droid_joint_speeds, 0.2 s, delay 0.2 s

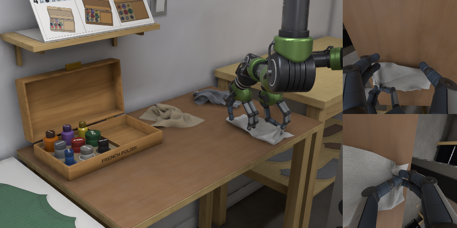R joints -22 -11 88 2 -68 -171, 295 -112 852, -51 -7 -85, -83 -22 52, 0, tips 0 -4 141, 12 6 143, -12 7 144. L joints -36 -15 97 -21 -48 -136, 369 33 887, -3 -10 -99, 100 -6 -3, 84, tips 0 51 146, 12 -50 146, -12 -50 147. Torso joints 826. Base. Camera -589 1169 1527, 71 -59 -39, -64 -77 1

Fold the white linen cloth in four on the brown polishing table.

[0.01, -0.02, 0.03, 0.00, -0.01, -0.01, 1.00, 0.000, -0.077, 0.037, 0.000, 0.064, 0.027, 0.000, 0.064, 0.027, 0.00, 0.00, 0.00, 0.00, 0.00, 0.00, 0.33, 0.000, 0.000, 0.000, 0.000, 0.000, 0.000, 0.000, 0.000, 0.000, 0.000, 0.000, 0.000, 0.00]
